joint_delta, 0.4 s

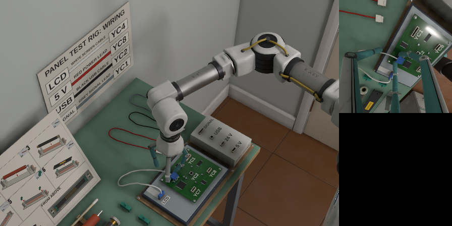R joints 87 29 -95 86 -94 82 67, 542 -49 52, 0 0 -100, -99 16 0, 46, tips 0 -51 199, 16 8 202, -17 8 202. Torso joints 384. Base. Camera 142 731 1437, 29 -56 -78, -89 -46 0

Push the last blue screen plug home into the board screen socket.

R508501505504506509502485t500499500i493498499m506498498 B500500500
